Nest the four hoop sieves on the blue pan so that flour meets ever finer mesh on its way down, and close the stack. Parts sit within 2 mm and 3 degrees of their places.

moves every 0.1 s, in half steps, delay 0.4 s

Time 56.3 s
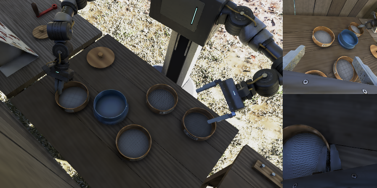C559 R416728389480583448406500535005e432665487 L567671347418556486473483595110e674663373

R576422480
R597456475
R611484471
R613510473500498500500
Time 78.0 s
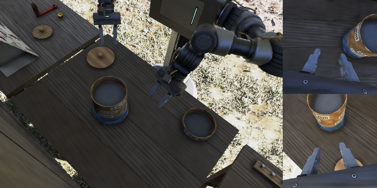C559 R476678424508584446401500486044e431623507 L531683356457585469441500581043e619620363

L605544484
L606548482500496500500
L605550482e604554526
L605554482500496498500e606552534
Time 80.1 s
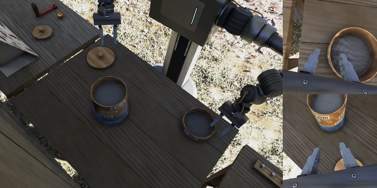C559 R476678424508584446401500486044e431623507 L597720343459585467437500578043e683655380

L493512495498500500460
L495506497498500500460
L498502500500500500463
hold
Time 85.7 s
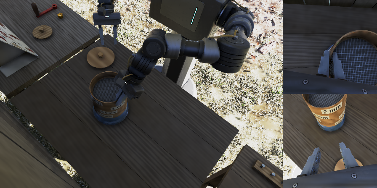C559 R476678424508584446401500486044e431623507 L488691358457585470443500582020e578626371

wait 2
R492508515500500500514 L507480505
R484518532 L518460512e519466506
R473536554500498500500 L533438522500506500500
R467550567 L549430534500512500500
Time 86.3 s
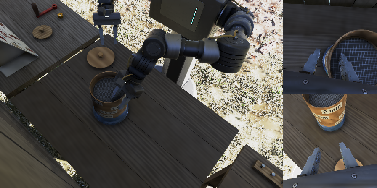C559 R476678424508584446401500486044e431623507 L488691358457585470443500582044e578626371

R466564573502496500500 L562442544498522500500
R466570573502494500500 L571464549498532502500
R465574571502494502500 L578492552500538502500
R465578571502494502500 L580508554500540502500
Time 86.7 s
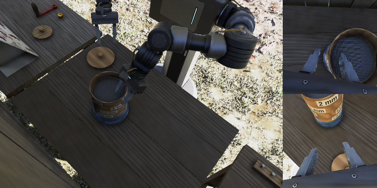C559 R472684433508584446401500485058e427628516 L494680362455585472446500584044e584618371

R468580565502496500500 L578516556500538500500
R468580561502496500500e501556579 L578514556500536500500
R472574550e505546564 L573508551500530500500
R479566537502498500500e506538546 L567502545500524500500
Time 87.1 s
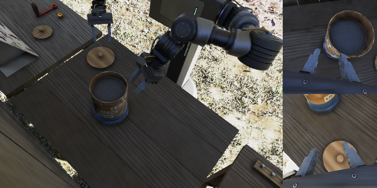C559 R464700448510584447402500481058e423641533 L510677373448584483469500595044e601617366

R488552518e503526524 L553498535
R495540505e501520506 L540496525502506500500
R498520498 L520496513
R500508498
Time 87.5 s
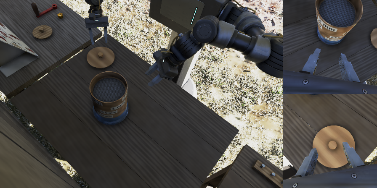C559 R459713457511585448402500479058e423651546 L522678381445583492486501599044e616620363

hold
hold
R501516492
R504532481
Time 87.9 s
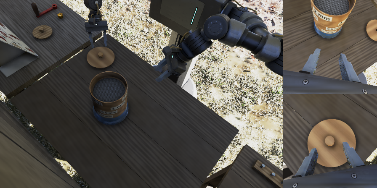C559 R459718457511585449402500479058e423653547 L527677385445583494489500599044e620619363

R506544473
R506544471
R505536477
R504524485500500500460
R503512494498500500460
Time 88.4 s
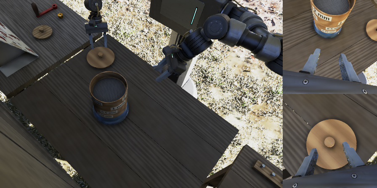C559 R459722455511585449402500479058e422656543 L527677385445584494489500599044e620619363

R501508496500500500460
R500502498500500500460
R500500498500500500462
hold
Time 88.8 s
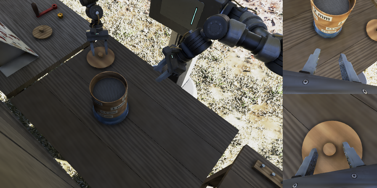C559 R460729451511585449402500479052e422659539 L527677385445584494489500599044e620619363

hold
hold
hold
R501476494
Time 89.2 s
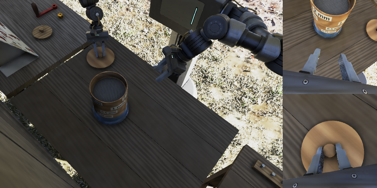C559 R460729451511585449402500479027e422660539 L527677385445584494489500599044e620619363

R504450485
R506418473500504500500
R510400466500506500500e502434455
R510388458500510502500e503420449
R512386452500514502500e510414438
R513392446500518500500e517418431
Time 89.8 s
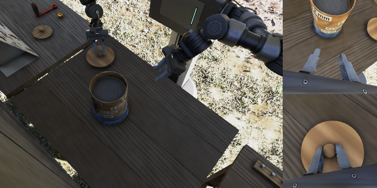C559 R460721448511585448402501480027e421655536 L527677385445584494489500599044e620619363

R514392438500520500500e521416429
R515400433500518500500e528420426
R518402427500518500500e536420422
R522412420500518500500e546412423
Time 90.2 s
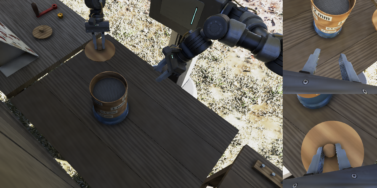C559 R463699439506585448401500489027e423639524 L527677385445584494489500599044e620619363

R522420410498520500500e555416418
R523432402498520502500e565418414
R527448398498518500500e571432412
R527462389498518500500e574450403
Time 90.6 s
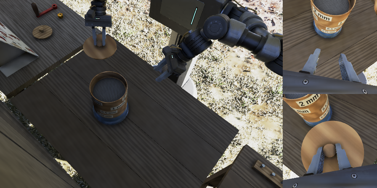C559 R466681425500585448400501501027e430623510 L527678385445584494489500599044e620619363

R527480385498518500500e573474397
R527500383500516500500 L500500500
R527516385500514500500
R524528396498510500500
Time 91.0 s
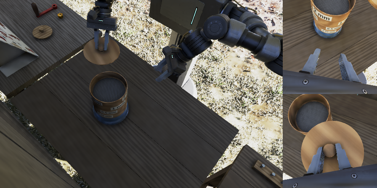C559 R472669403492585448401500515027e443610493 L527677385445584494489500599044e620619363

R520534412
R515532435
R510526456
R505514477
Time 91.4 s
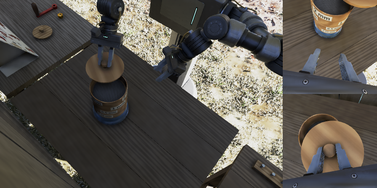C559 R477672381488585449403500524027e457610473 L527678385445584494489500599044e620619363

hold
R500500500
hold
hold
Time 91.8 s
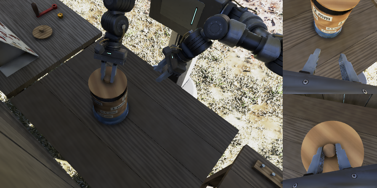C559 R479677373488585449403500524027e463614464 L527678385445584494489500599044e620619363

R500500500
R502504500
R502508500
R502512502
R500512502
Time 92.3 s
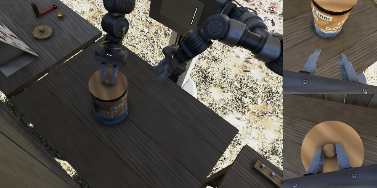C559 R479677373488585449403500524027e463615464 L527677385445584494489500599044e620619363

R498512502
R498510500
R500510500
R500508502
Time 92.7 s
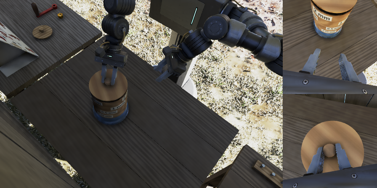C559 R479679373488585449403500524027e462616464 L527678385445584494489500599044e620619363

R500504502
hold
hold
R500502500500500500540
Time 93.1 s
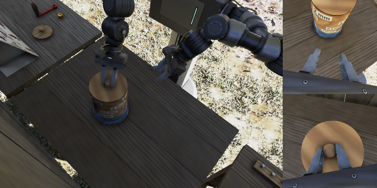C559 R479681373488585449403500524027e462617463 L527678385445584494489500599044e620619363

R500502500500500500540
R500502500500500500540
R500502500502500500540
R500502500502500500540
R500500500500500500530
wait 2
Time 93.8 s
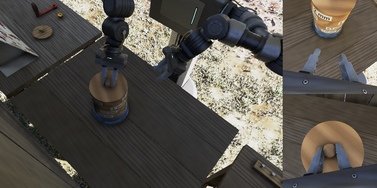C559 R479681373488585448403500524030e462617463 L527677385445584494489500599044e620619363

R501490506
R504476512
R508460529
R513452551
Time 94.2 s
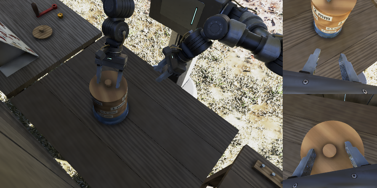C559 R479681373488585449403500524068e462617463 L527677385445584494489500599044e620619363

R516452571
R519456582e481454555
R519464582e490444560
R518474574e495450555
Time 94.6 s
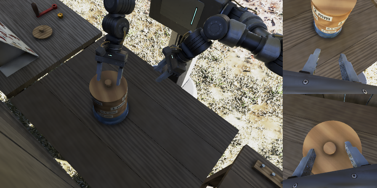C559 R480676377488585449403500524068e460613467 L527678385445584494489500599044e620619363

R514482561
R510488545
R506492527
hold
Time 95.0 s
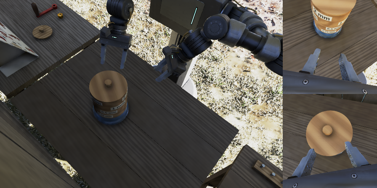C559 R483668392487585448403500524068e457603478 L527677385445584494489500599044e620619363

R503500504
R502500500
hold
hold
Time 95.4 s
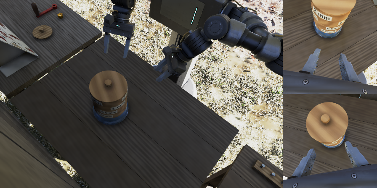C559 R485666400488585448403500524068e456601483 L527677385445584494489500599044e620619363

hold
hold
hold
hold
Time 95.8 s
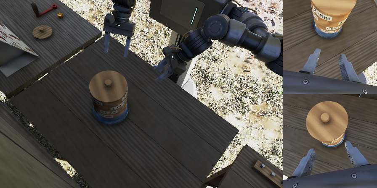C559 R486666400488585449403500524068e456601483 L527677385445584494489500599044e620619363

hold
hold
hold
hold
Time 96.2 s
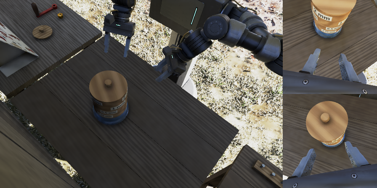C559 R485666400488585449403500524068e456601483 L527677385445584494489500599044e620619363

hold
hold
hold
hold
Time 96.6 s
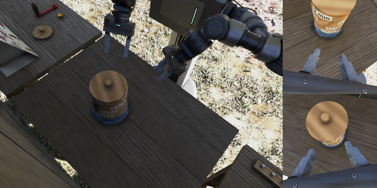C559 R485666400488585449403500524068e456601483 L527677385445584494489500599044e620619363

done
